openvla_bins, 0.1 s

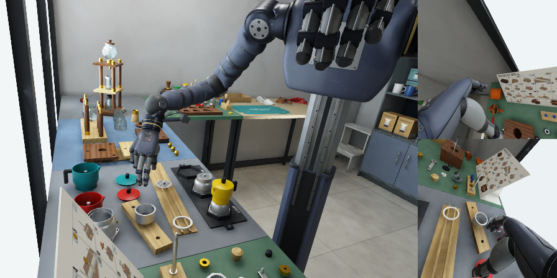R -189 109 861, -11 93 35, -12 34 -93, 90, tips 16 -6 124, 23 98 125, 6 99 126, -10 40 66, -22 39 59. L 117 -91 286, -11 93 35, 49 -25 83, 96, tips 15 12 123, 21 -106 124, 4 -106 125, -13 -107 122, -28 -104 102. Base. Camera 538, 11 -93 -35

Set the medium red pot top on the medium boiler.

114 130 119 128 128 128 238 128 128 128 128 128 128 128 128 128 128 128 128 128 128 128 128 128 128 128 128 128 255 128 128 128 128 128 128 128 128 128 128 128 128 128 128 128 128 128 128
